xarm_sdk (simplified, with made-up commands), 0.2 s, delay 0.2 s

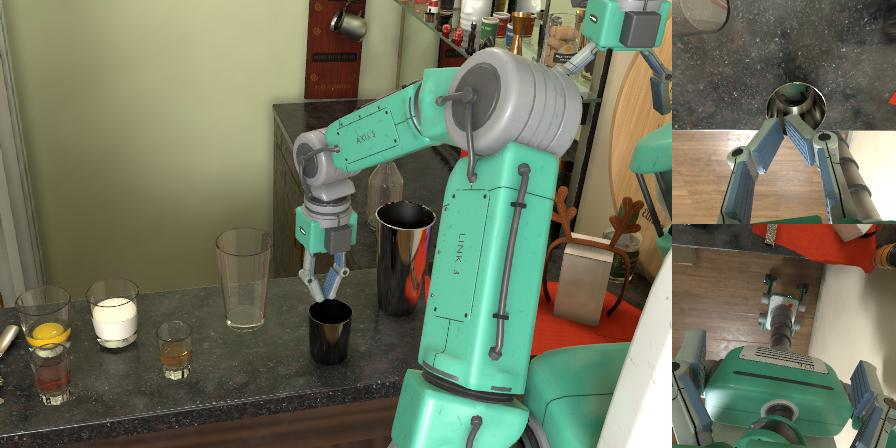R 324 52 445, 0 0 -100, 0 -100 0, 116. L 460 353 117, -1 0 -100, 34 -94 0, 5. Base. Camera -500 485 772, 86 -13 -49, -13 -99 4
right.set_servo_cartesian([324.1, 52.3, 445.3, 179.9, 0.1, 0.0])
right.set_gripper_position(850)
left.set_servo_cartesian([459.6, 353.1, 117.5, -179.7, 0.3, 19.8])
left.set_gripper_position(37)
base.move(0.0, 0.0, 0.0)

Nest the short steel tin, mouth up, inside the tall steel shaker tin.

right.set_servo_cartesian([324.9, 53.2, 444.8, 179.9, 0.0, 0.0])
left.set_servo_cartesian([461.6, 340.0, 76.5, -180.0, 0.4, 19.8])
left.set_gripper_position(55)
base.move(-0.2, 0.0, 0.0)
